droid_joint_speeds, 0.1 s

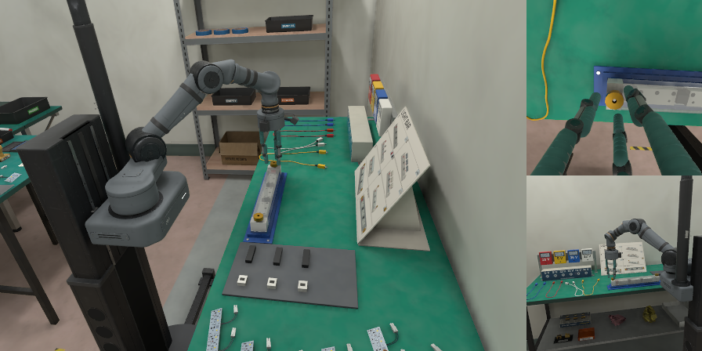R joints -97 57 46 69 -22 76 153, 396 450 93, 1 0 -100, 72 -70 1, 44. Torso joints 798. Base. Camera 599 -778 734, -17 85 -50, 98 16 -7

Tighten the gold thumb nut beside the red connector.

[0.23, -0.27, -0.27, -0.12, -0.18, 0.50, -0.14, 0.38, 0.000, 0.000, 0.000, 0.00]
